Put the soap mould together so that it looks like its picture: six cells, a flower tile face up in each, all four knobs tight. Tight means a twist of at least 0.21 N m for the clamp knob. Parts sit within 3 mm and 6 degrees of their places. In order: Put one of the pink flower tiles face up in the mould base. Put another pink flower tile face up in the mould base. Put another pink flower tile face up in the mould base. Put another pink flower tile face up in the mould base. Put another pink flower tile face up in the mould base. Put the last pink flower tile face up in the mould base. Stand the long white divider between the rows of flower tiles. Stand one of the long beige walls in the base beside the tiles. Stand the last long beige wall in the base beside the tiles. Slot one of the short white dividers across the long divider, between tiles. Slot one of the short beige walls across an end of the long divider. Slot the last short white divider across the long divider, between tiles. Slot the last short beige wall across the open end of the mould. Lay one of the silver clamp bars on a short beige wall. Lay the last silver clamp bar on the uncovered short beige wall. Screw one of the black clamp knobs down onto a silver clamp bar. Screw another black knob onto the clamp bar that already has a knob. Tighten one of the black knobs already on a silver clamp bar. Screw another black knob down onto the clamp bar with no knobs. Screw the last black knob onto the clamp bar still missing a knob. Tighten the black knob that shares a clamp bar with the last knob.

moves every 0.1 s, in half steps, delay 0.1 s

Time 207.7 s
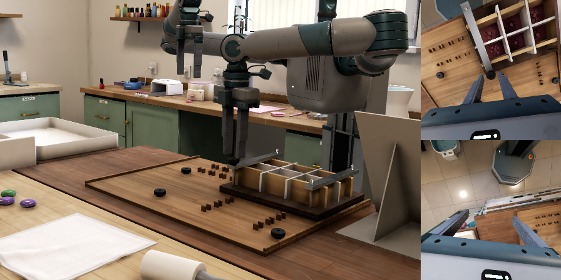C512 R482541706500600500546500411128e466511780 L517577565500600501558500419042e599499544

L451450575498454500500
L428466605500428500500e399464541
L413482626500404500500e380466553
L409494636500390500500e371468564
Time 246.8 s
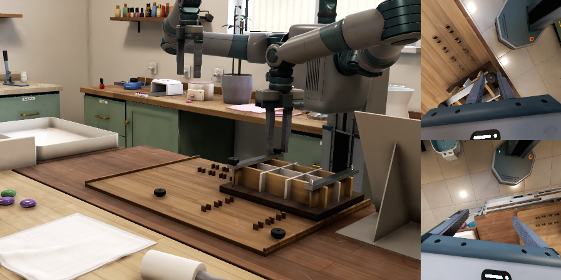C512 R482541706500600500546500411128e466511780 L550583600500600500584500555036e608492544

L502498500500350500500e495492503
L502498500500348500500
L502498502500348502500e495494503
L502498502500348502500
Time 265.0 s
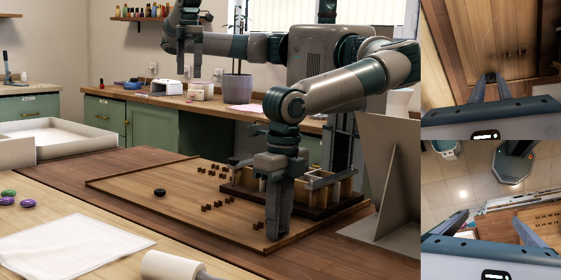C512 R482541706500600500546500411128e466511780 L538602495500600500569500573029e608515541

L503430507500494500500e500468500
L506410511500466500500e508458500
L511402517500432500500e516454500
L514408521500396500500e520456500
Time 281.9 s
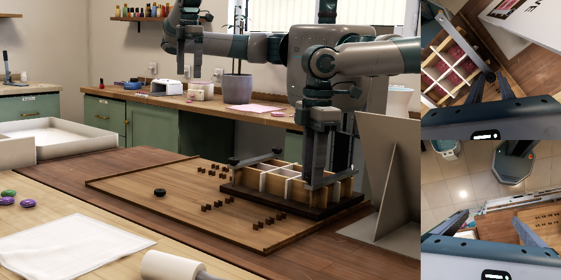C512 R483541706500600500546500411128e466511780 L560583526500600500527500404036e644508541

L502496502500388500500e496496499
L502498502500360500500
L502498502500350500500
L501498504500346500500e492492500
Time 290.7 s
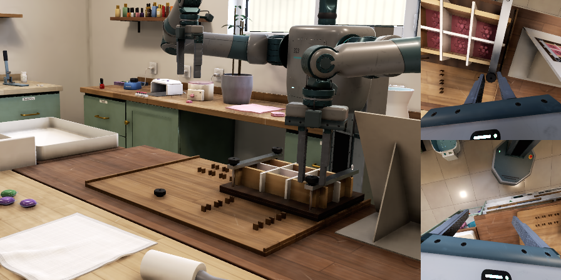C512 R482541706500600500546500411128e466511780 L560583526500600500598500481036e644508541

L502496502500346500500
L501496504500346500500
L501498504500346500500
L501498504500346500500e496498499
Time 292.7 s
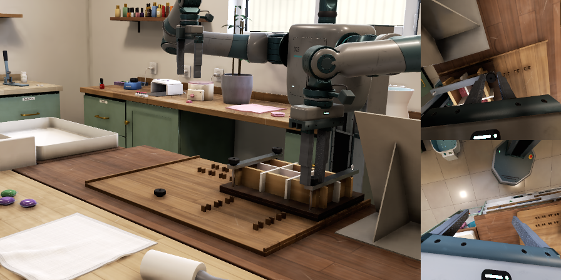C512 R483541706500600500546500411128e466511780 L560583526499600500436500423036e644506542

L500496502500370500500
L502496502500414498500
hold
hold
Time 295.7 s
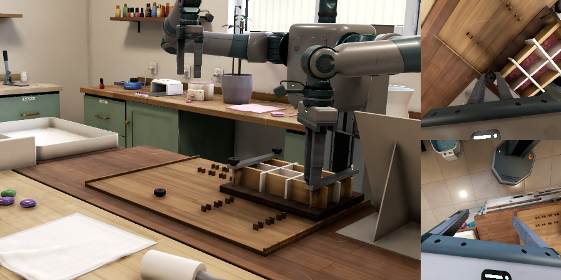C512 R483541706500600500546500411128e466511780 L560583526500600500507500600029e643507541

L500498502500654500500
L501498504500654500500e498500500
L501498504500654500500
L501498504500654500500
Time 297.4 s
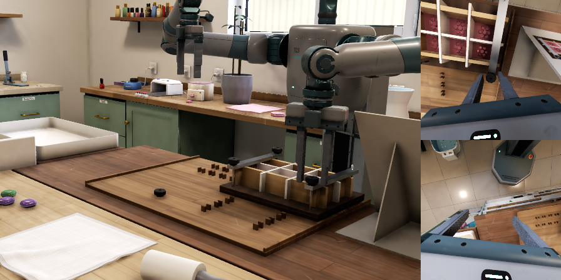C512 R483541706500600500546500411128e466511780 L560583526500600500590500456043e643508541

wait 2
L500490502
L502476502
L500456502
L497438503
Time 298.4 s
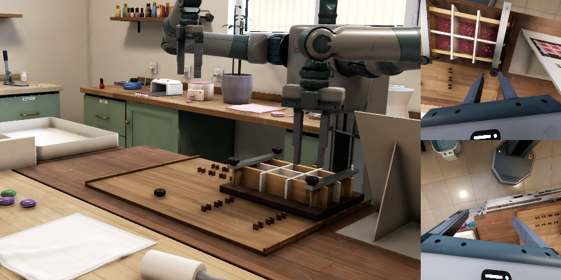C512 R483541706500600500546500411128e466511780 L554571528500600500592500461042e638503541

L359476555500446500500e359452500
L346486558500436500500e347456507
L343492562500428500500e341464516
L341496561500422502500e337470525
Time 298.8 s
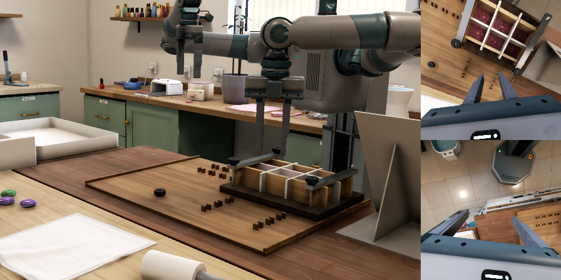C512 R482541706500600500546500411128e466511780 L531568536500600500600500493042e616496542

L341498561500418502500e335476535
L341502561500416502500e337484544
L343510562500418502500e337496552
L343520560498420502500e337506562
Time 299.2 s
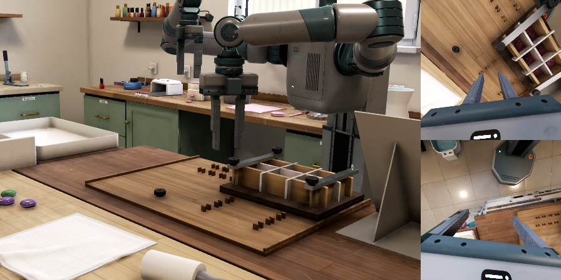C512 R482541706500600500546500411128e466511780 L505569545501600501593499537042e590493548

L348538559498424502500e337520571
L355556556498430502500e346534577
L370578549500440502500
L391602539500454502500
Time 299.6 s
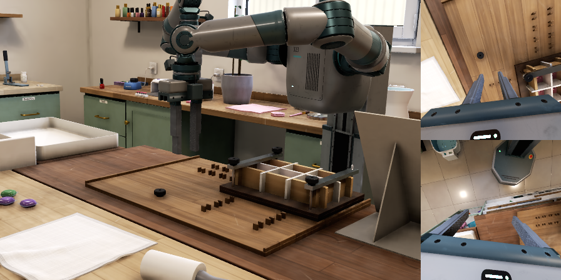C512 R482541706500600500546500411128e466511780 L482576554501600500572499570042e566496559

L422608528500468502500
L453602518
L477578509
L493552503
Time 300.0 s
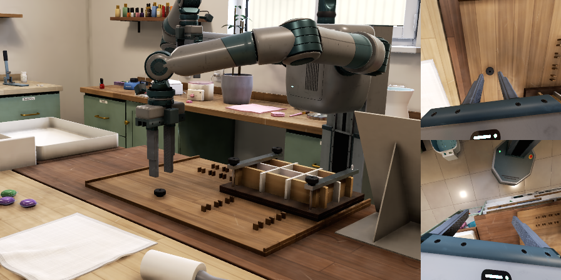C512 R482541706500600500546500411128e466511780 L471593558501600501561499579042e554507566

L500530500
hold
L502508500
hold
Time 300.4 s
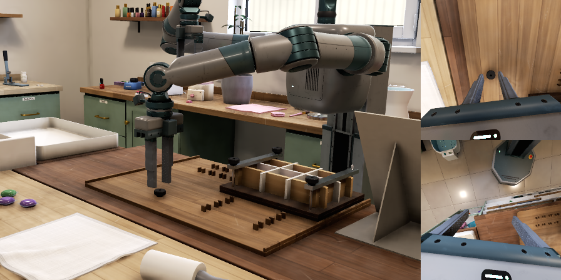C512 R482541706500600500546500411128e466511780 L471596558500600500561500579042e554509566

hold
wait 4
L504498499
hold
hold
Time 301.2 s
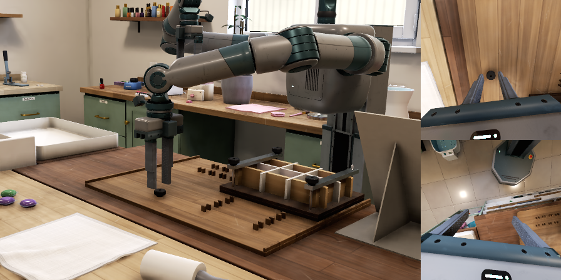C512 R482541706500600500546500411128e466511780 L471597558500600500561500579042e554510566

hold
L504498501
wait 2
L504506499
L504516499500498502500
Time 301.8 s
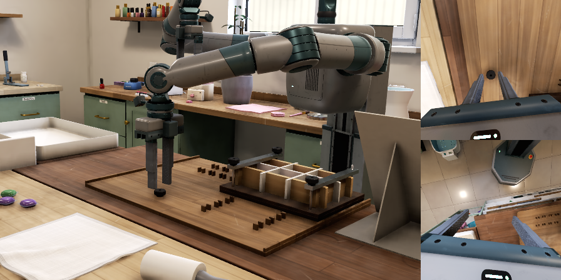C512 R482541706500600500546500411128e466511780 L471597558500600500561500579042e554510566

L504526499
L504528501
L502524500
L502518500
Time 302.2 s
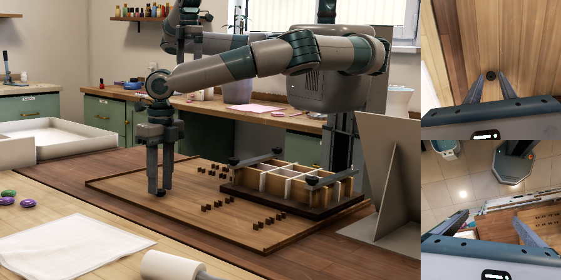C512 R482541706500600500546500411128e466511780 L471602558500600500561500580042e554512566

hold
hold
hold
hold
L504498501500500500460
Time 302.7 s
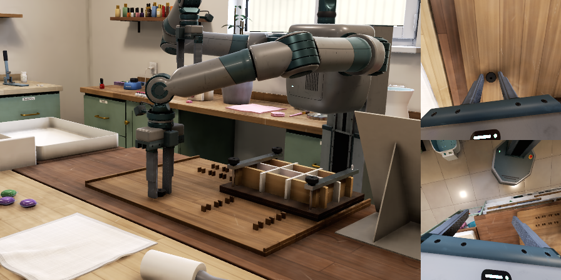C512 R482541706500600500546500411128e466511780 L471603558500600500561500580042e554513566

L504498501500500500460
L504498501500500500471
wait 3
L502490500
L502482500
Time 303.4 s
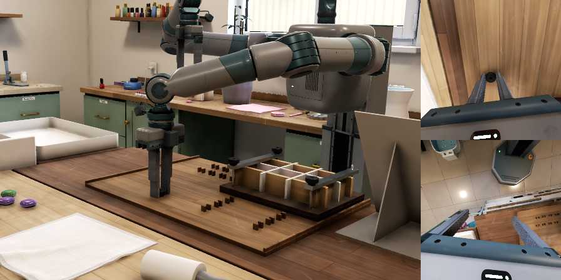C512 R482541706500600500546500411128e466511780 L471603558500600500561500580028e554513566

L506464501
L514442503
L532416503500490500500
L559392503500470500500e554422467
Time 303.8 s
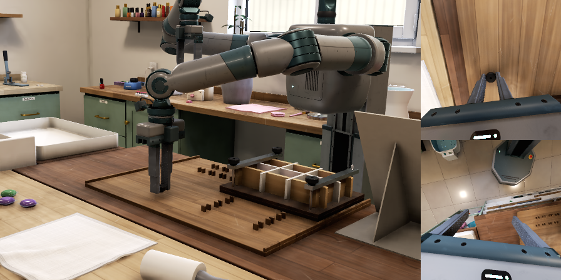C512 R482541706500600500546500411128e466511780 L472598558499600500561500580028e557508564

L591388504500444498500
L622396504500418498500
L642416507502396498500
L652438507502382498500
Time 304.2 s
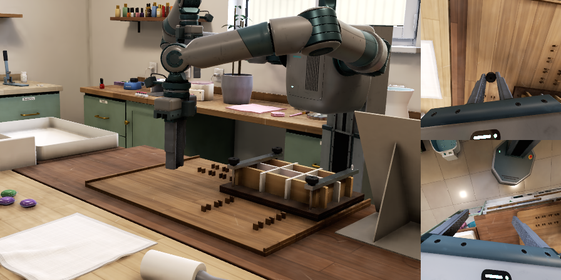C512 R482541706500600500546500411128e466511780 L485581558499600499534501594028e573494555

L656456508502374498500e634452452
L656468508502368498500e634458460
L654478507502364498500e632468466
L652486507502360498500e631478472
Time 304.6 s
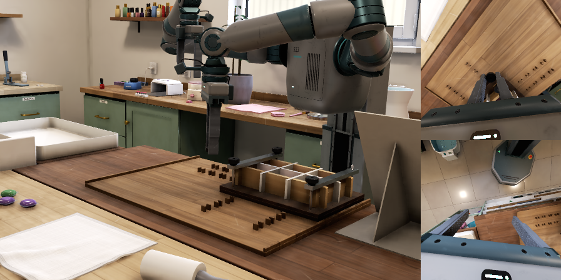C512 R482541706500600500546500411128e466511780 L506574559499600499476501597028e590488549

L652492509502358498500e632490476
L654496509502356498500e633502480
L656498510502354498500e641514484
L656502510502354498500e649550482
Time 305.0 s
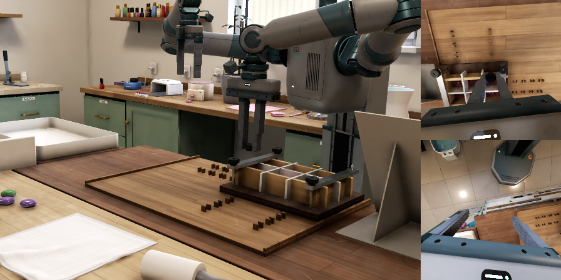C512 R482541706500600500546500411128e466511780 L530572560499600499416499554028e612485545

L658504510502356498500e655592483
L664506507502360498500e661612493
L669506506503364497500
L667508506501376496500
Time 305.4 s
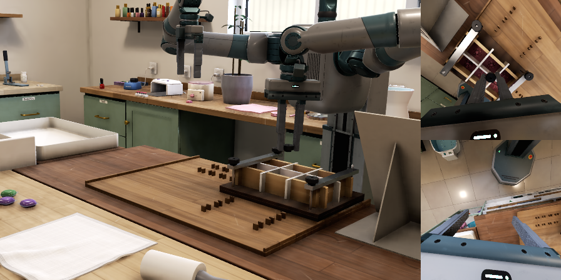C512 R482541706500600500546500411128e466511780 L557573561498600500405499470028e645501542

L658512508501392496500
L629514508500418498500
L599514505500444498500
L567514504500466498500
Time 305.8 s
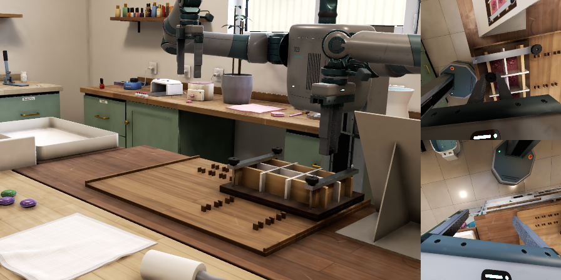C512 R483541706500600500546500411128e466511780 L579574562499600500433499426028e663512547

L544512504
L528510502500490498500
L518508502
L510506502
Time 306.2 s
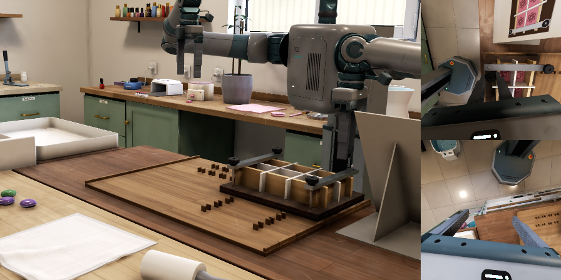C512 R482541706500600500546500411128e466511780 L588577562499600500445500417028e672520551

L505504503
L503502503
hold
hold
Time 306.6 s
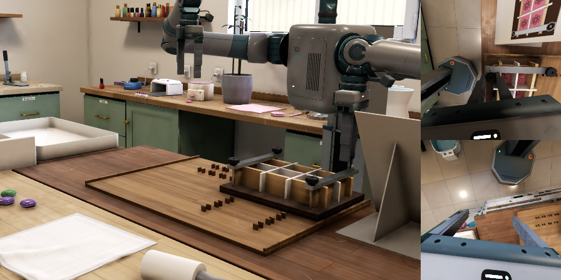C512 R483541706500600500546500411128e466511780 L589578562500600500445500416028e673520551

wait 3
L500498502
L499498504
L497498503
hold
hold
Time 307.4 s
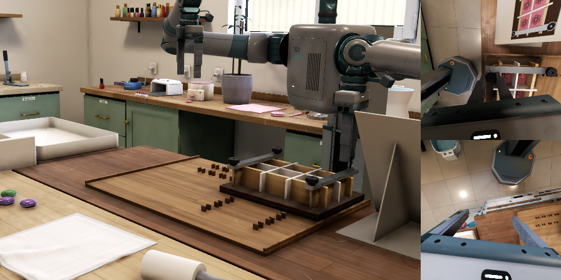C512 R483541706500600500546500411128e466511780 L589578562500600500445500416028e673520551

L502498502
hold
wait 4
L509500498500492500500
L518502492500484500500
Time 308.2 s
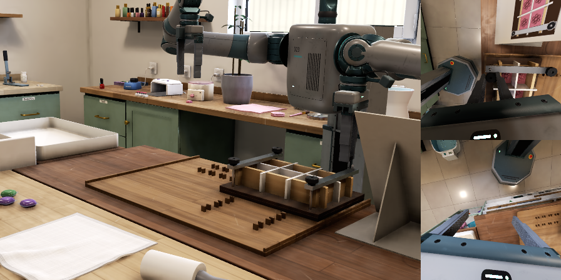C512 R482541706500600500546500411128e466511780 L589578562500600500445500416028e673520551

L523504489500476500500
L521506490500476500500
L513506495498482500500
L506508499
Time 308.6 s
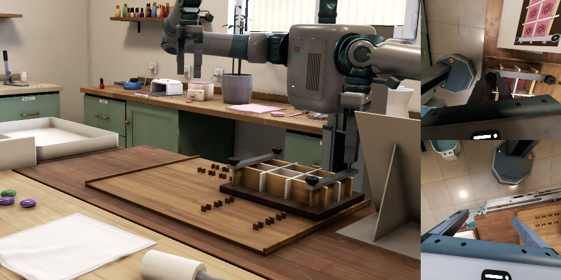C512 R483541706500600500546500411128e466511780 L591579560499600501455500410028e676522553

L504510501
L502512502
L502512502
L502510502500508500500
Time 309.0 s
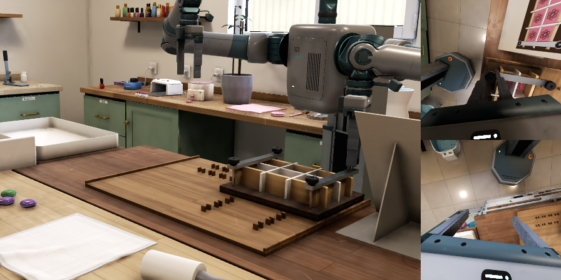C512 R482541706500600500546500411128e466511780 L592581560500600500458500409028e676523553

L502506502500546500500e496504499
L502504502500590500500
L502502502500628500500
L502502502500646500500
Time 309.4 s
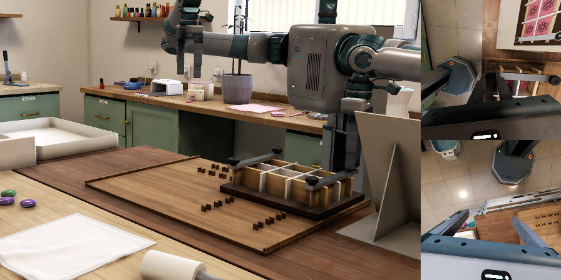C512 R482541706500600500546500411128e466511780 L592582560500600500442500419028e676523553

L502502502500652500500e496502499
L502502502500654500500
L502502502500654500500
L502502502500654500500
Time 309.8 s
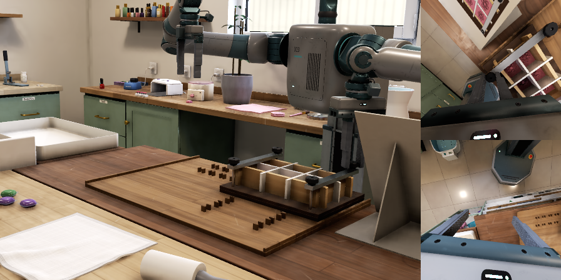C512 R482541706500600500546500411128e466511780 L592582560500600500400500495028e676523553

L502502502500654500500
L502502502500654500500e496502499
L502502502500654500500
L502502502500654500500
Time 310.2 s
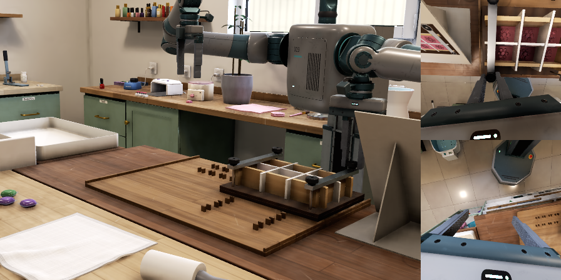C512 R483541706500600500546500411128e466511780 L592582560500600500430500571028e676523553

L500502502500654500500
L502502502500654500500
L501502504500654500500e496502499
L501502504500654500500
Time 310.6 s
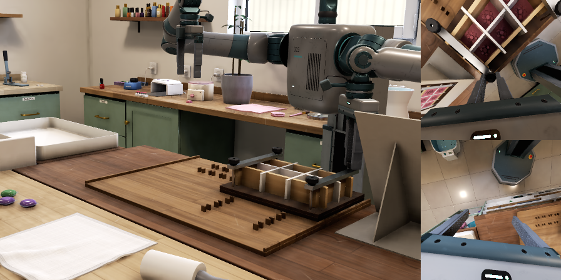C512 R483541706500600500546500411128e466511780 L592582560500600500505500600028e676523553

L501502504500654500500
L501502504500654500500
L501502504500656500500
L501502504500656500500e498502500
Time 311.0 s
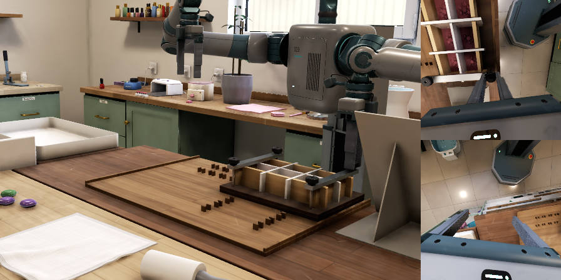C512 R483541706500600500546500411128e466511780 L592582560500600500578500563028e676523553

L501502504500654500500
L501502504500654500500
L501502504500654500500
L502502502500654500500e496500499
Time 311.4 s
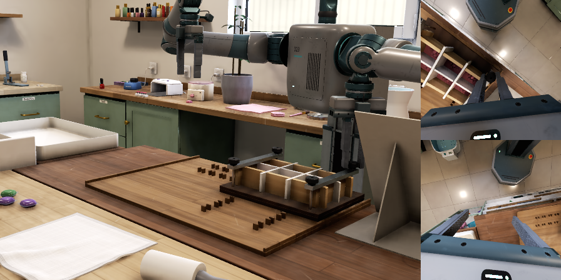C512 R483541706500600500546500411128e466511780 L592582560500600500600500495028e676523553

L502502502500654500500
L502502502500654500500
L502502502500654500500
L502502502500648500500e494500499
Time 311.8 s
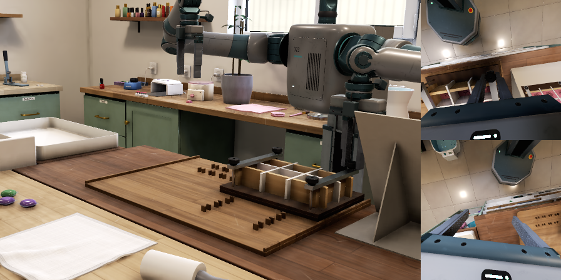C512 R482541706500600500546500411128e466511780 L592582560500600500563500422028e676523553

L502502502500608500500
L502502502500564500500
hold
hold
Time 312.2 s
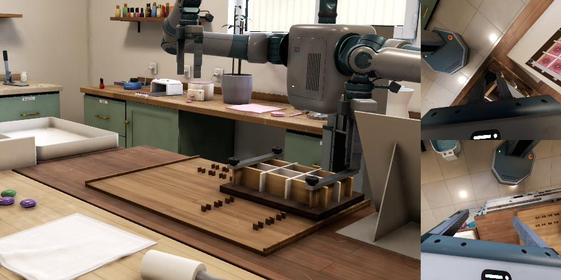C512 R482541706500600500546500411128e466511780 L592582560500600500503500400028e676524553

hold
hold
L502502502500500500515
L502502502500500500508
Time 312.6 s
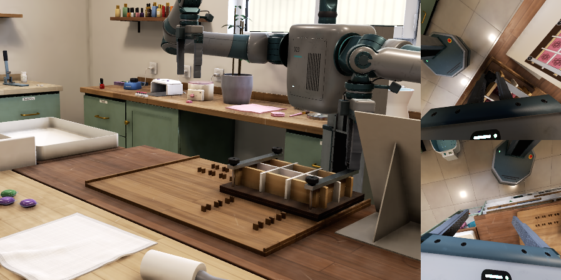C512 R482541706500600500546500411128e466511780 L592582560500600500499500400031e676524553

hold
hold
L502496502500474500500
L502498502500430500500
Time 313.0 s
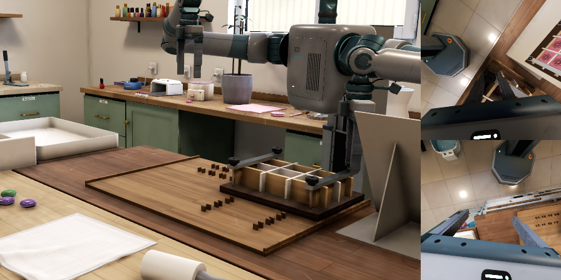C512 R483541706500600500546500411128e466511780 L592583560500600500499500400036e676524553

L502498502500386500500
L502498502500360500500
L502498502500350500500e496500499
L502498502500346500500
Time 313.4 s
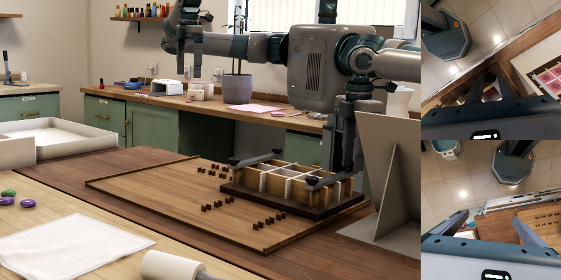C512 R483541706500600500546500411128e466511780 L592583560500600500554500416036e677523553

L500498502500346500500
L502498502500344500500
L502498502500346500500e494500499
L502498502500346500500
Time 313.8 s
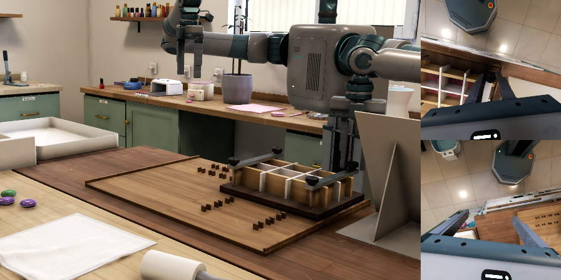C512 R483541706500600500546500411128e466511780 L592583560500600500597500474036e676523553

L500496502500346500500
L502498502500344500500
L500498502500344500500e498498498
L501498504500346500500
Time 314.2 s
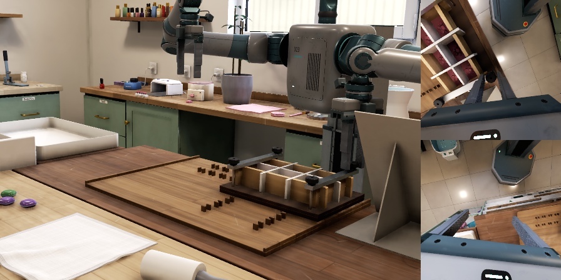C512 R483541706500600500546500411128e466511780 L592583560500600500577500564036e676523553

L502496502500346500500
L502496502500346500500e498500500
L502498502500346500500
L502498502500346500500
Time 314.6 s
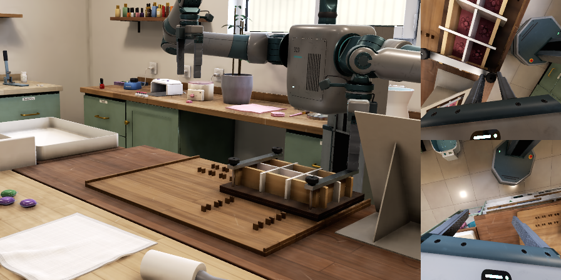C512 R482541706500600500546500411128e466511780 L592583560500600500514500599036e676523553

L500498502500346500500e494502499
L502498502500344500500
L500498502498344500500
L502498502498346500500
